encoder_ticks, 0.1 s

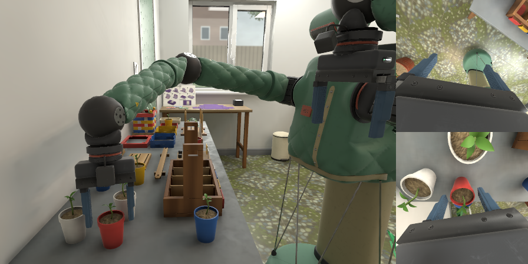R joints 102 -1 -112 63 -63 67 -33, 891 246 62, 0 17 -98, -100 -1 0, 71. L joints 110 82 -82 135 -68 107 -123, 473 399 269, 0 0 -100, 0 -100 0, 110. Torso joints 530. Base. Camera 850 718 351, -29 -93 -23, -95 30 1
3214,2034,768,2763,1337,2813,1669,71,3302,2976,1113,3587,1275,3266,651,110,530,0,0,2048

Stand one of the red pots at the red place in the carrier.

3212,2034,767,2764,1335,2811,1670,71,3302,2976,1113,3587,1275,3266,651,110,530,0,0,2048
